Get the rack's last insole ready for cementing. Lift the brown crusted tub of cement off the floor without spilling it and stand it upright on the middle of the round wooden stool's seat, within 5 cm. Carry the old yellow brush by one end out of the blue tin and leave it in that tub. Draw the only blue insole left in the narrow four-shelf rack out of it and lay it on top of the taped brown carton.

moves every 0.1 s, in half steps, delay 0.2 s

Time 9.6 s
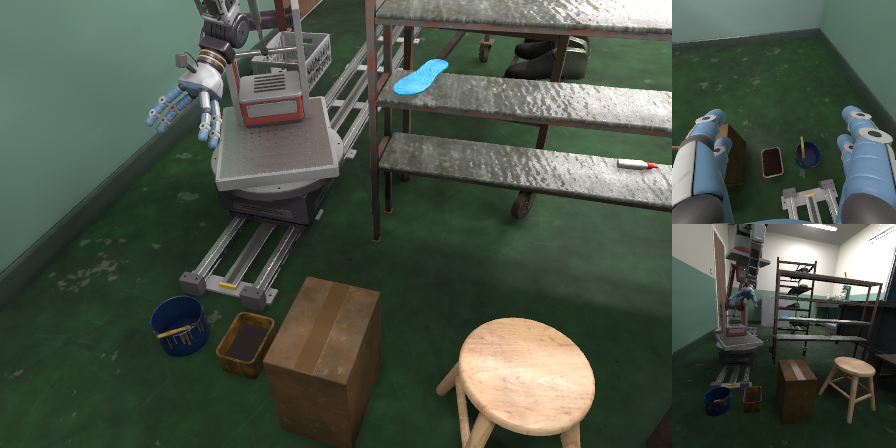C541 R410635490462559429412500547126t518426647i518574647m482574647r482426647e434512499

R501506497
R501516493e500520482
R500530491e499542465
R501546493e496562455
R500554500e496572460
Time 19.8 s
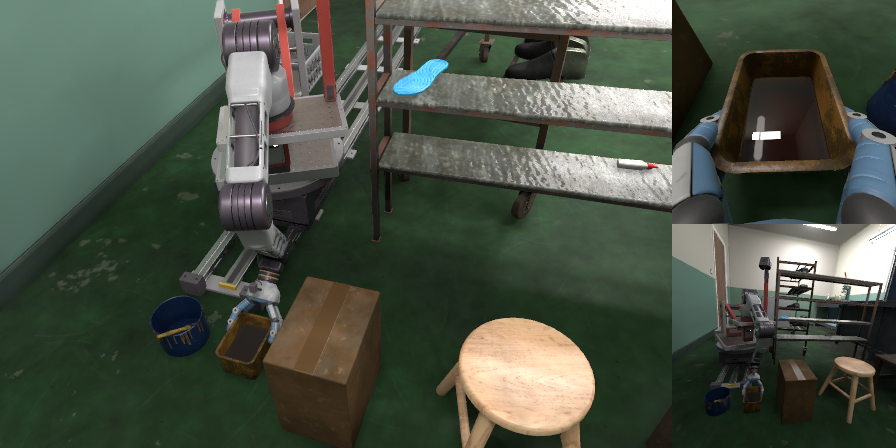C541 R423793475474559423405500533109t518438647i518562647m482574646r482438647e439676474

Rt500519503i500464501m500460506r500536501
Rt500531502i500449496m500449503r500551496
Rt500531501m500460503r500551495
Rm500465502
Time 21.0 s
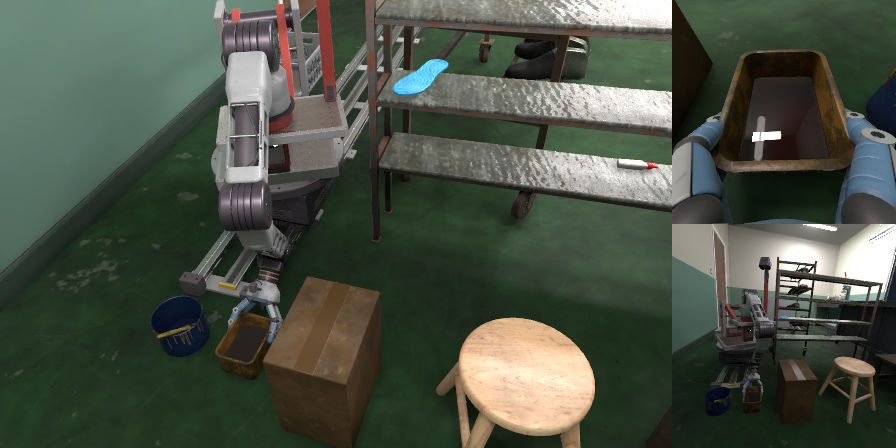C541 R423792476474559423405500533104t519440648i518559647m482561649r482440647e439676474

R497408490
R497396490
R497390488
R496394487
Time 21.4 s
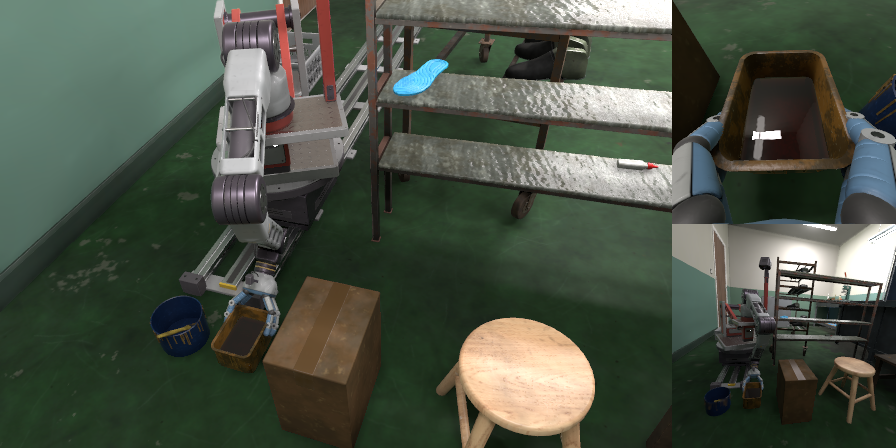C541 R422780474474559424405500533104t518440648i518559647m482561649r482440647e438666468

R495404489
R497418488m500466503
R497440493
R499458494
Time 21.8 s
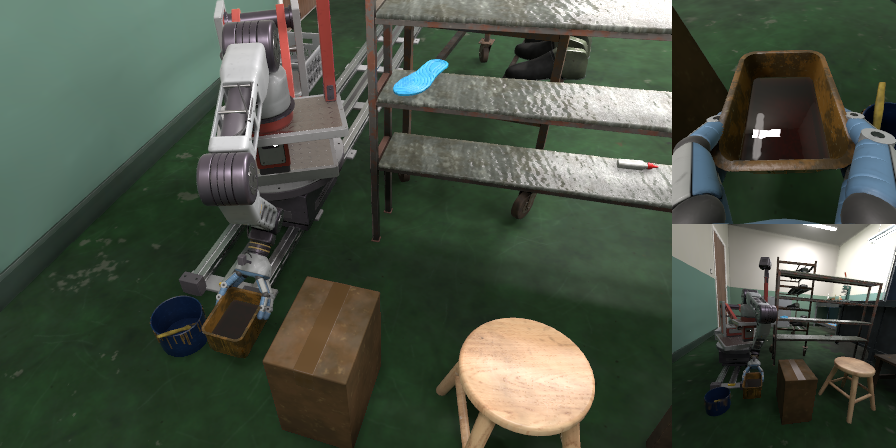C541 R422759472474559424405500533104t518440648i518559647m482561649r482440647e436647462

R499478498
hold
hold
hold
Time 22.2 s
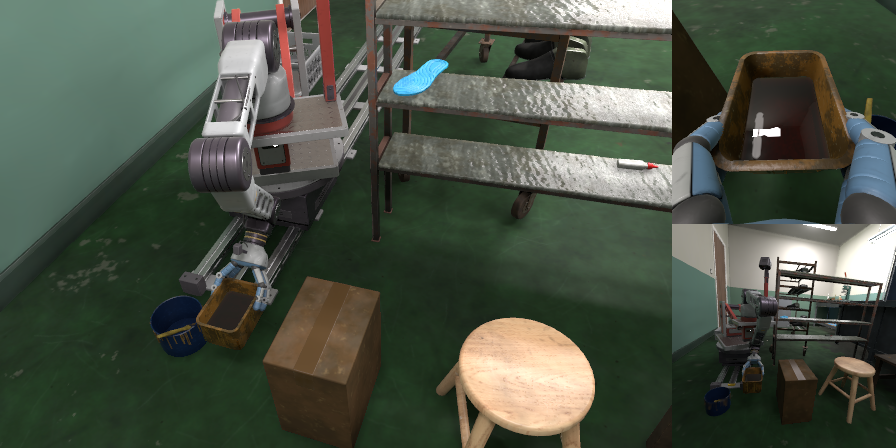C541 R421750471474559424405500533104t518440648i518559647m482561649r482440647e436639461

hold
R504486494498498501500
R506472486
R512450474498498501500
R514434464498496501500i500449495m500467503
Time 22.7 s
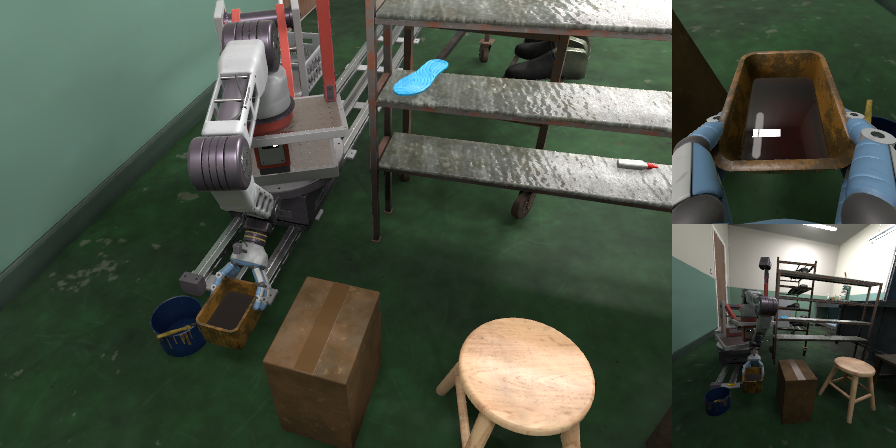C541 R422749470474559424405500532104t518440648i518559647m482561649r482440647e436638461

R519416453
R526408448498496501500
R533402444498494501500
R534402446498492501500
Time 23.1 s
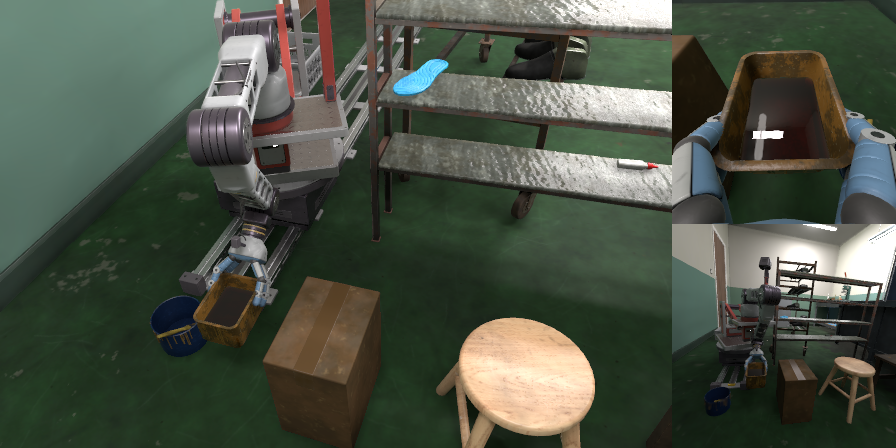C541 R425736462476559423405500530104t518440648i518559647m482561649r482440647e439623460

R538404446497492499500
R543406446497494499500
R549408445498492501500
R554410447498492501500
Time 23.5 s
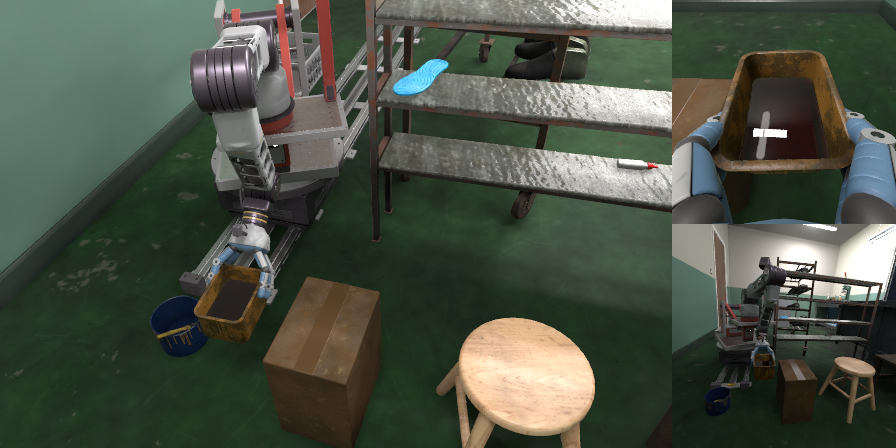C541 R432717452480559422403500525104t518440648i518559647m482561649r482440647e447596464

R562414450498490501500
R568418452497490499500m500468503r500553495
R575424453497488499500
R578428455497486499500
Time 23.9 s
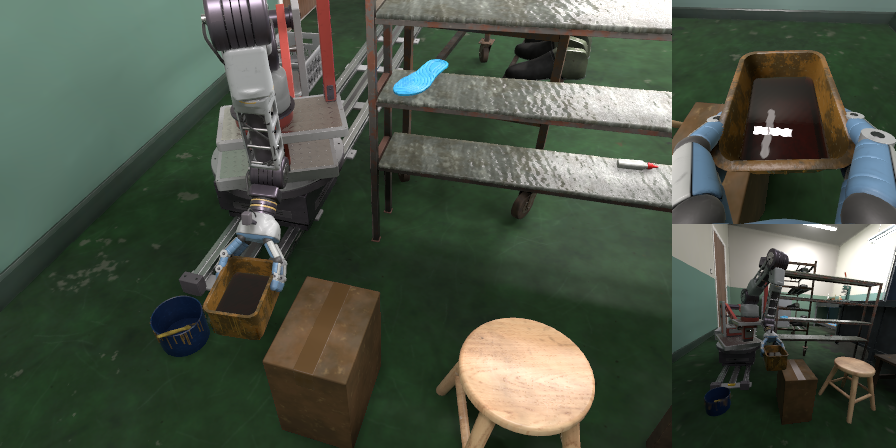C541 R443700441484559421402499519104t518440648i518559647m482561649r482440647e455573474

R586436458498486501500r500551495
R592442460498486501500
R600452463497484499500
R602458468499482498500
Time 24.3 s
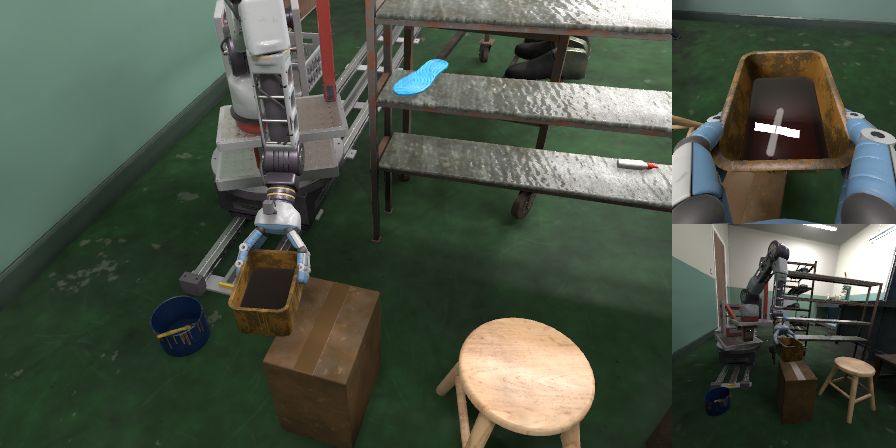C541 R460687432491559420401499511104t518440648i518560647m482561649r482440647e462557486

R604468472500482500500
R607474473498482501500
R610484476497480499500
R612490479497480499500i500448495m500469503r500552495
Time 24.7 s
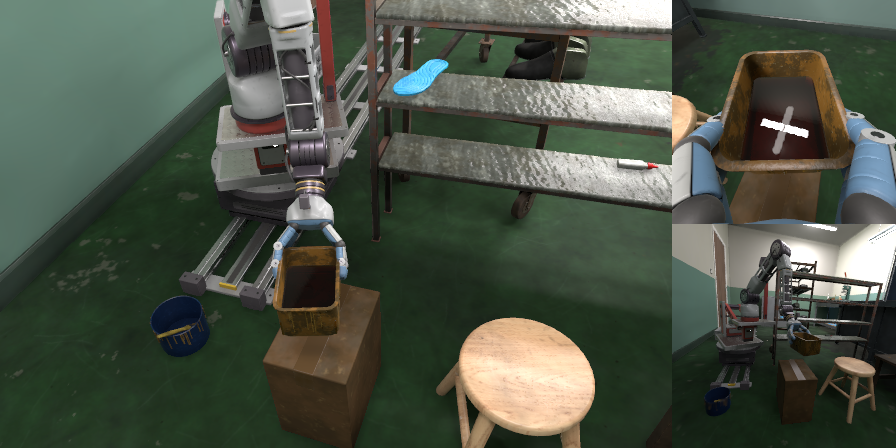C541 R480680426500559419400499499104t518440648i518560647m482561649r482440647e470551495

R611498482497480499500
R610506485497480499500
R610512485499478498500
R610514485500478500500
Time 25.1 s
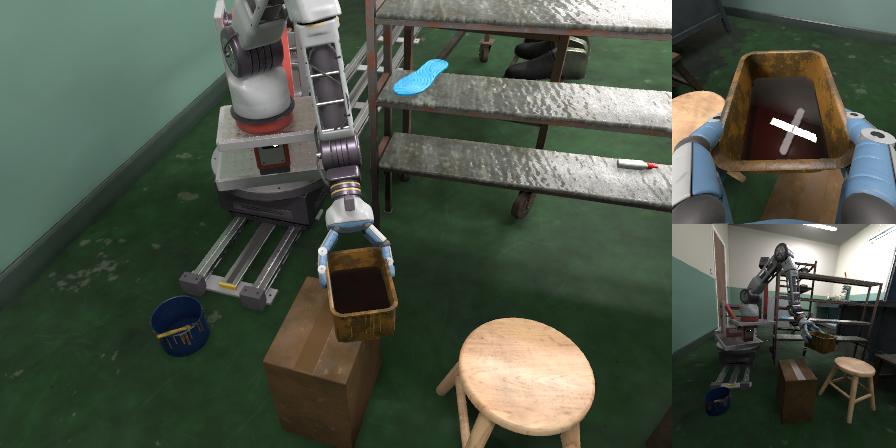C541 R503679421511559420401499486104t518440648i518560647m482561649r482440647e479552498

R609520487498476501500
R608524488497476499500
R605530487499476498500
R606532484499474498500
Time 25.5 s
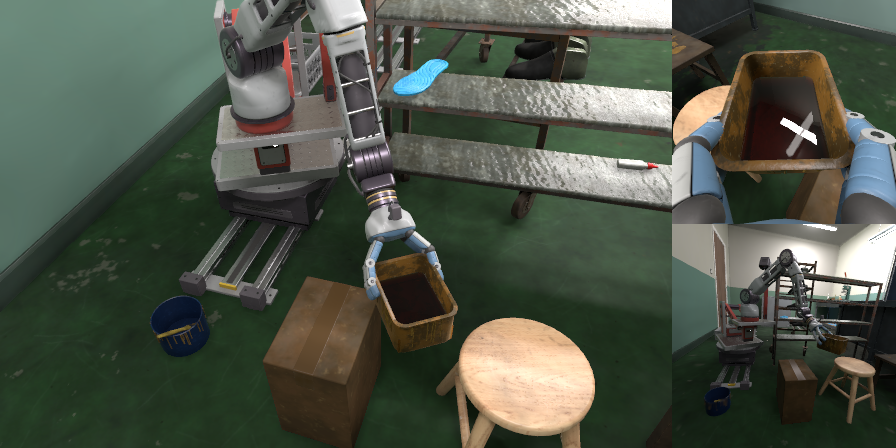C541 R525683418523559423404499471104t518440648i518560647m482561649r482440647e488558497

R604536485497474499500
R603538484497472499500
R600542481499472498500
R596546478499470498500i500447494m500470503
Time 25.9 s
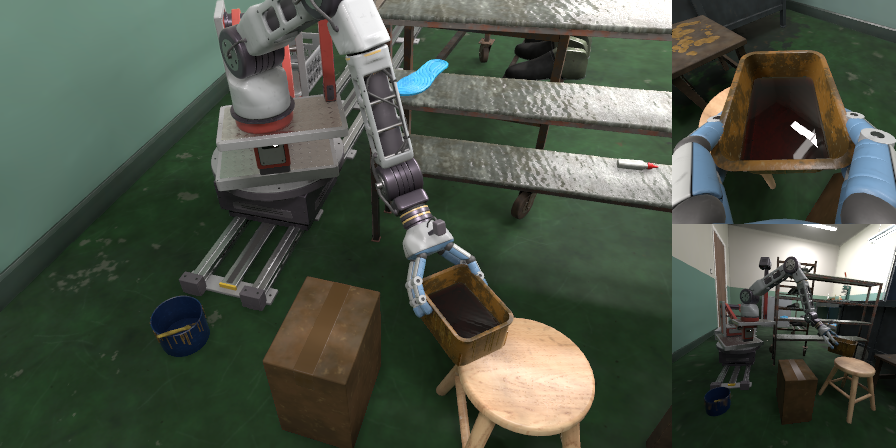C541 R547690416536559428411499455104t518440648i518560647m482561649r482440647e496568495

R592552478499472498500
R582556476497476499500
R561562479499484498500
R540562485
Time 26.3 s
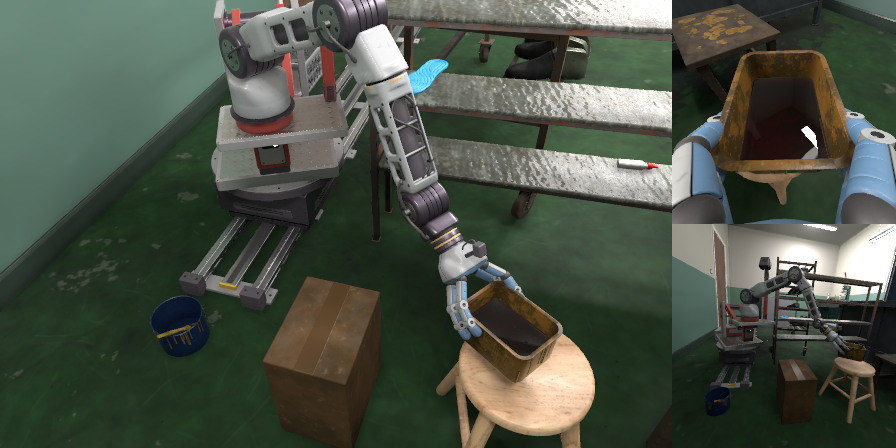C541 R566700411549559436421499439104t518440648i518560647m482561649r482440647e502582491

R518552491
R506536495i500448495m500471503r500553494
R499516498
R498506501
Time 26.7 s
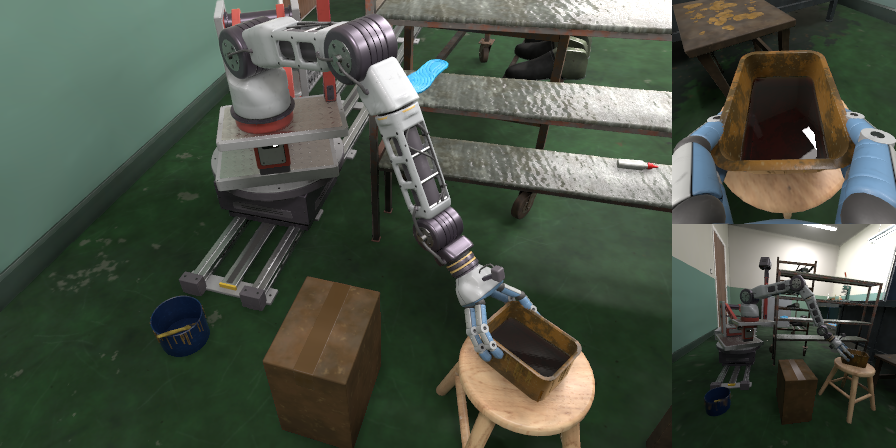C541 R574712409552560439424500435104t518440648i518560647m482561649r482440647e506597488

hold
hold
R500506500t500521501i500452497m500473503r500544499
Rt500513502i500468502m500483504r500532502
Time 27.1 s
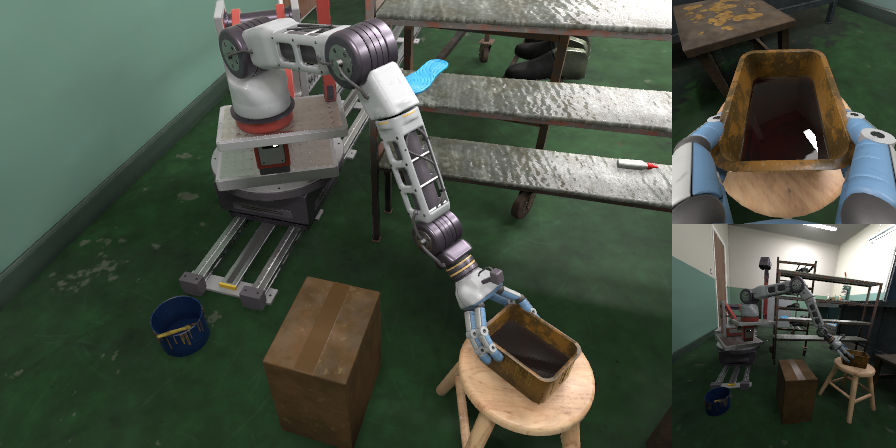C541 R574713408553558438424500435104t519440648i518560647m482561649r482441647e506599487

Rt500503502i500490504m500498502r500510504
Rt500490500i500507501m500509499r500492501
Ri500513499m500511498r500487499
R498506501t500493499i500512498r500489498
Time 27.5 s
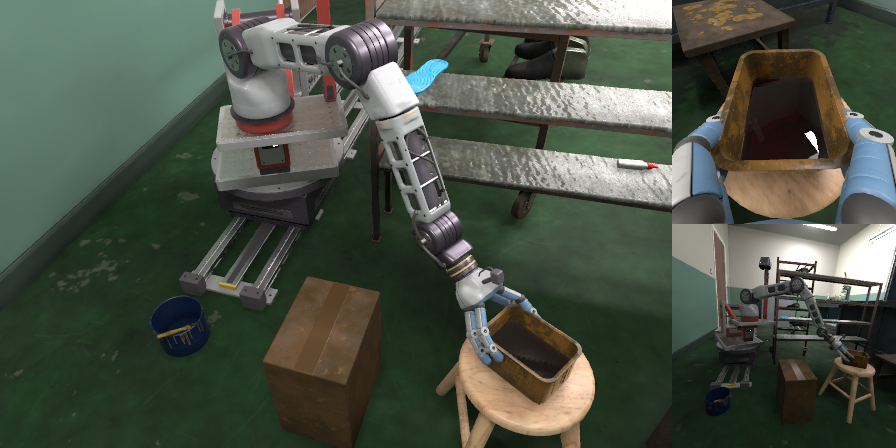C541 R574713408553558438424500435108t519437648i518561648m482565648r482439648e506599487

Rt500496499i500508498r500494498
Rt500495499
Rt500496499i500501500r500499500
R497496504
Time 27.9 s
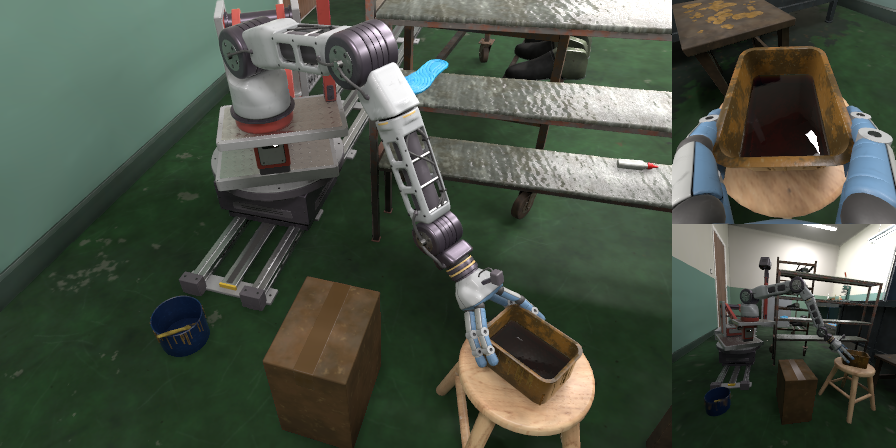C541 R574713408553559438424500435126t519427647i518574647m482574647r482426646e506599487

R492490511i500499500
R483480519t500501500
R475468530
R468452535t500501500
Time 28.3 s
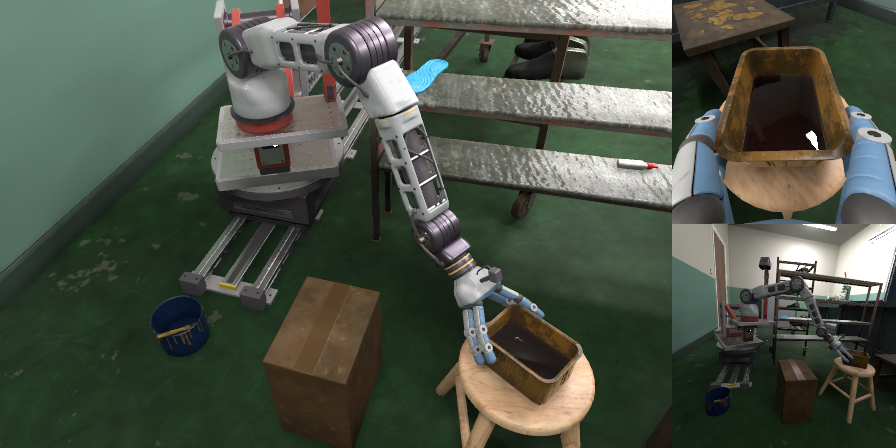C541 R573712410552559438424500435126t519424646i518574647m482574647r482426647e506598487

R465438542
R465432539
R470434534
R477450527
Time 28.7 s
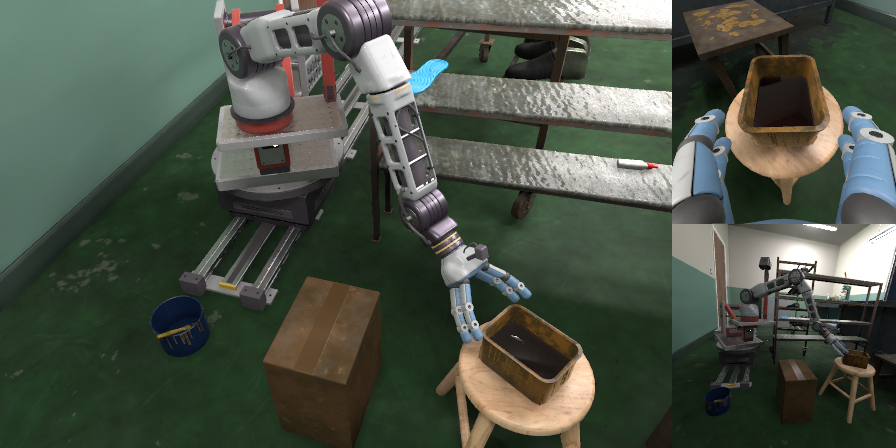C541 R566702417553559438424500435126t519426646i518574646m482574647r482426647e504586490

R485464519
R490480511
hold
hold
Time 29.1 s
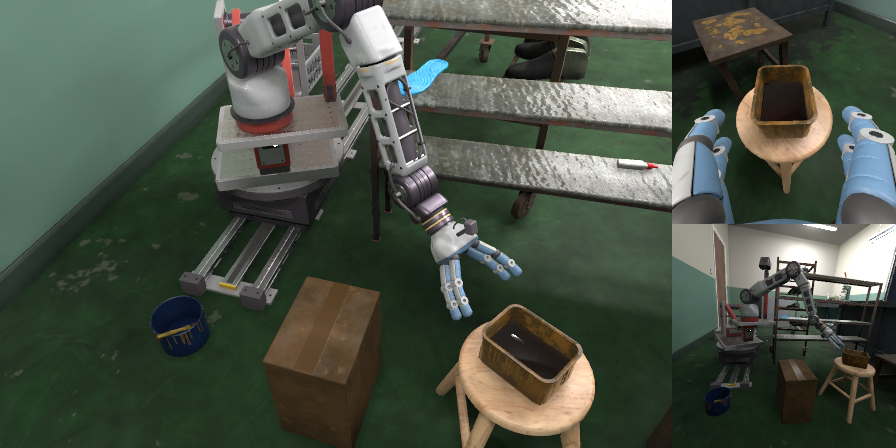C541 R562693422553559438424500435126t519426646i518574646m482574647r482426647e500574494

hold
R488494503500504500500t500502500i500499500m500498500r500502500
R472488507498506501500t500507502i500491503m500491503r500509503
R450480511496510502500t500502500i500498500m500499500r500501500
R430478516495512504500t500503500i500497500m500498500r500502500
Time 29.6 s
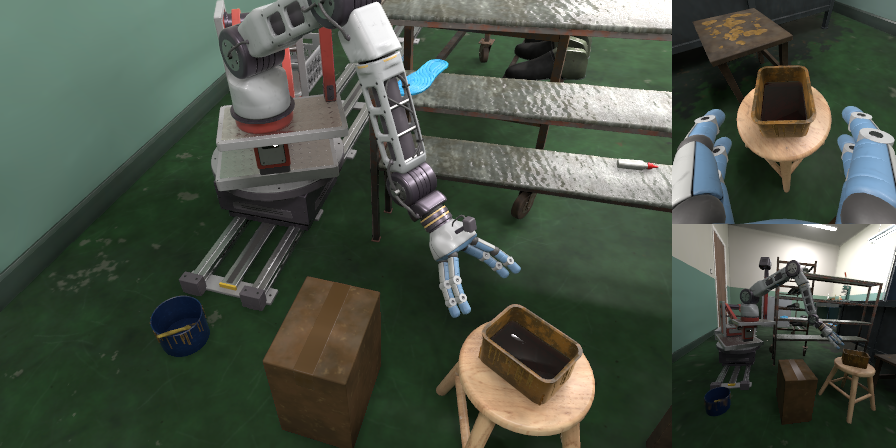C541 R561692423552559438424500436126t519426646i518573646m482574647r482426647e500572495

R410472521495516504500t500503499i500498498m500499498r500501498
R398472523494520505500t500505500i500496499m500496499r500504499
R391478524492522506500t500507499i500493499m500494499r500506499
R389486523493522508500t500509500m500492500r500508500
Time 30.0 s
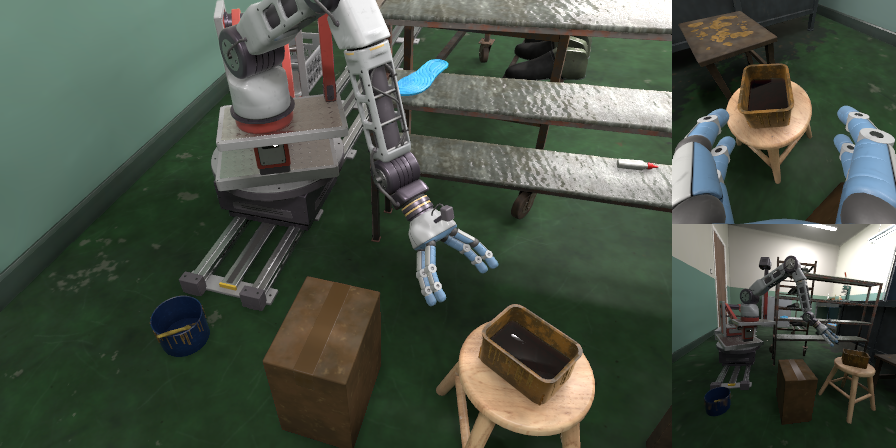C541 R548687426546558433419497442121t519431647i518568647m482569647r482431647e495565497

R389492523495522507500t500509500i500493500m500490500r500510500
R389498523495522507500t500507500i500492500m500489500r500511500
R389506523493524508500t500506500i500490500m500489500r500511500
R389512523493524508500t500505500i500489500m500489500r500511500
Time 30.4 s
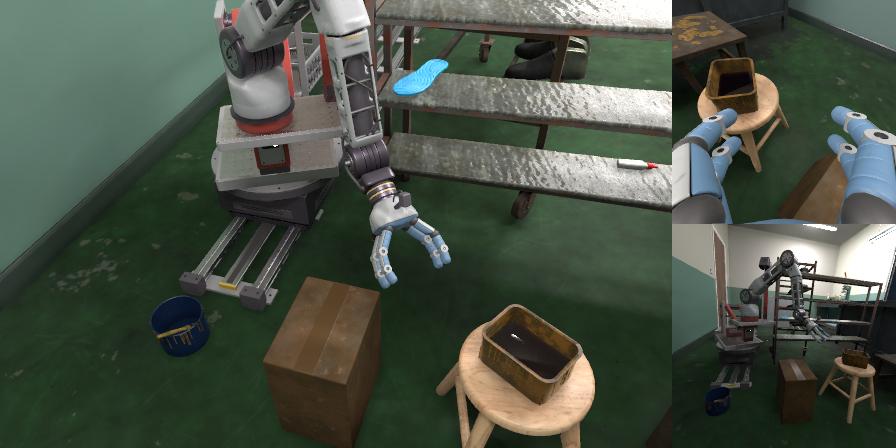C541 R526684430533556424411491455103t519441647i518561646m482560647r482440647e489558498

R389518523493524508500t500506500i500489500m500489497r500511497
R391522522493524508500t500506500i500488495m500490494r500510494
R391528522495524509500t500507500i500488490m500492493r500507495
R392532521495524509500t500508497i500495495m500495494r500505494
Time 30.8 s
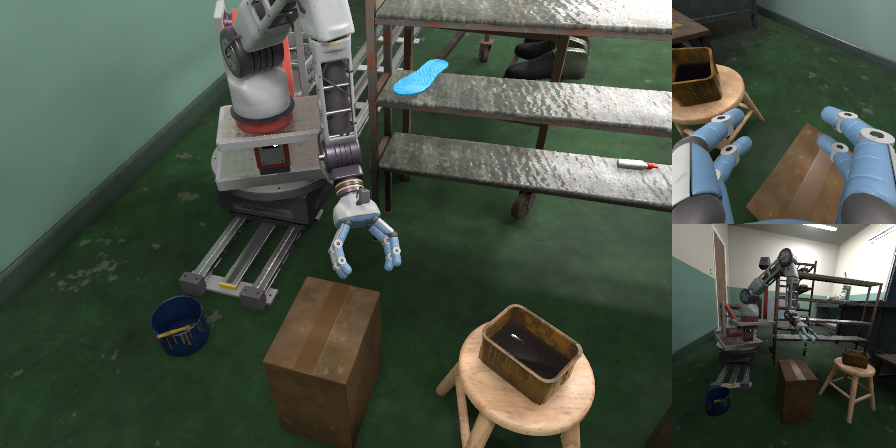C541 R503686435518554418406485470084t519449647i518548646m482546646r482454646e485559496

R394536520495524509500t500508493i500496494m500495493r500505493
R396542519496524511500t500508490i500495492m500494492r500506492
R396546519496524511500t500509488i500491492m500492493r500507493
R398548518496526511500t500510491i500491495m500496496r500505495
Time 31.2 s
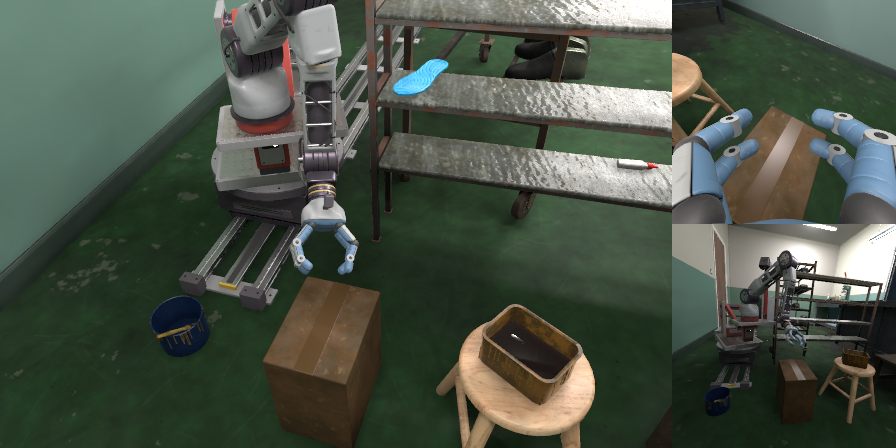C541 R481692439501551414403478486063t519459644i518537639m482537638r482463638e482565488

R399552520496526511500t500508494i500497498m500497498r500504497
R400554519496526511500t500506498i500497499m500496499r500503499
R402556518497526512500m500497499
R404558517499526512500t500500503i500488496m500489496r500511496
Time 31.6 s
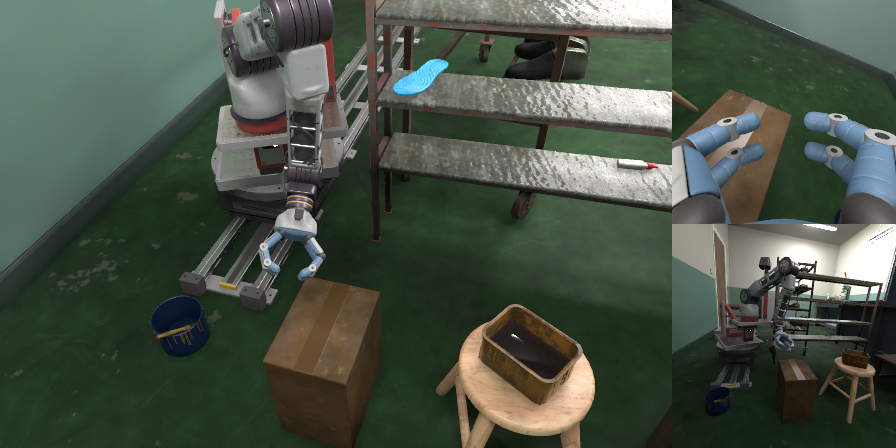C541 R460701443483549414404472503041t519471631i518528631m482530631r482470631e478578478

R406560517499526512500t500493502i500499500m500499500r500501500
R406564517499528512500t500498499i500501501m500500501r500501501
R408566516499528512500t500503498i500504502
R408566516501528511500t500505497i500491497m500491497r500510497
